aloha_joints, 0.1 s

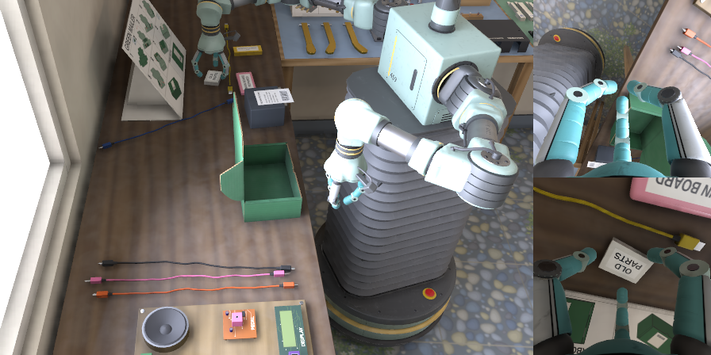R joints 83 63 -89 69 -122 101 92, 513 -527 834, 0 0 -100, 44 90 0, 76, tips 0 -46 146, 39 23 146, -40 23 147. L joints 112 60 -103 121 -113 109 65, 405 289 970, 0 0 -100, 76 64 0, 17, tips 0 17 147, 14 -8 147, -14 -8 146. Torso joints 305. Base. Camera 877 1083 1892, -25 -68 -69, -95 31 3
[1.958, 1.043, -1.796, 2.116, -1.964, 1.899, 1.142, 0.12, 0.000, 0.017, 0.147, 0.014, -0.008, 0.147, -0.014, -0.008, 0.146, 1.443, 1.097, -1.555, 1.212, -2.137, 1.756, 1.603, 0.53, 0.000, -0.046, 0.146, 0.039, 0.023, 0.146, -0.040, 0.023, 0.147, 0.305, 0.000, 0.000, 0.000]

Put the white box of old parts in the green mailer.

[1.958, 1.042, -1.796, 2.116, -1.964, 1.900, 1.142, 0.12, 0.000, 0.016, 0.147, 0.014, -0.008, 0.147, -0.014, -0.008, 0.147, 1.393, 1.094, -1.541, 1.209, -2.125, 1.703, 1.627, 0.54, 0.000, -0.046, 0.146, 0.040, 0.023, 0.146, -0.040, 0.023, 0.147, 0.305, 0.000, 0.000, 0.000]
